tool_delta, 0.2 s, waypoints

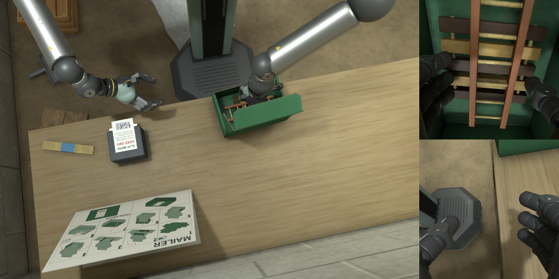R -193 1034 376, 75 65 15, 19 0 -98, 64, tips 0 -42 145, 23 40 146, 0 40 147, -23 40 146. L 158 1099 350, 0 100 1, 26 1 -97, 78, tips 0 49 145, 23 -46 147, 0 -46 146, -23 -47 146. Base. Camera 2009, 0 98 20, 100 0 0

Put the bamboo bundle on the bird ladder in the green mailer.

R500500500500500500502t500499500i500501500m500501500r500501500 L500494459500500500499t500500500i500500500m500499500r500500500 B500500500
